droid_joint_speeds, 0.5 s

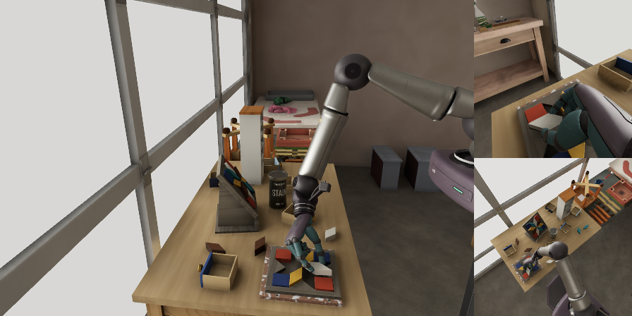R joints 21 71 11 91 -115 -48 84, 489 94 45, -42 53 -74, 80 61 -2, 16, tips 15 24 124, 16 65 125, 7 45 63, -10 43 56, -22 42 51. Torso joints 807. Base. Camera 635 830 628, 6 -93 -35, -100 -5 -4

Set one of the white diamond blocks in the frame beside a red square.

[0.03, 0.02, 0.05, 0.05, 0.04, 0.11, -0.13, 0.99, 0.000, 0.000, 0.000, 0.000, 0.000, 0.000, 0.000, 0.000, 0.000, 0.000, 0.000, 0.000, 0.000, 0.000, 0.000, 0.000, 0.000, 0.000, 0.000]
